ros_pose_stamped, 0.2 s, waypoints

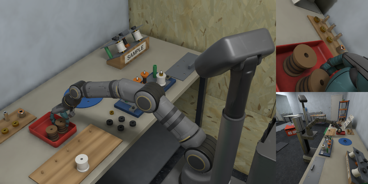R 670 101 44, 0 0 -100, 94 35 0, 38, tips 13 13 105, 20 64 106, 5 63 106. Base. Camera -225 753 1012, 47 -64 -61, -81 -58 -2
pose: {position: {x: 0.6702, y: 0.1008, z: 0.0440}, orientation: {x: -0.572, y: -0.820, z: 0.000, w: 0.002}}
gripper: {position: 0.0381}
thumb: {thumb_x: 0.0130, thumb_y: 0.0126, thumb_z: 0.1046}
index: {index_x: 0.0200, index_y: 0.0637, index_z: 0.1056}
middle: {middle_x: 0.0052, middle_y: 0.0629, middle_z: 0.1057}
base: {forward: 0.0000, left: 0.0000, turn_left: 0.000}

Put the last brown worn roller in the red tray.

pose: {position: {x: 0.6703, y: 0.1005, z: 0.0435}, orientation: {x: -0.572, y: -0.820, z: 0.000, w: 0.001}}
gripper: {position: 0.0412}
thumb: {thumb_x: 0.0130, thumb_y: 0.0107, thumb_z: 0.1045}
index: {index_x: 0.0200, index_y: 0.0662, index_z: 0.1056}
middle: {middle_x: 0.0052, middle_y: 0.0649, middle_z: 0.1057}
base: {forward: -0.0001, left: -0.0002, turn_left: 0.000}
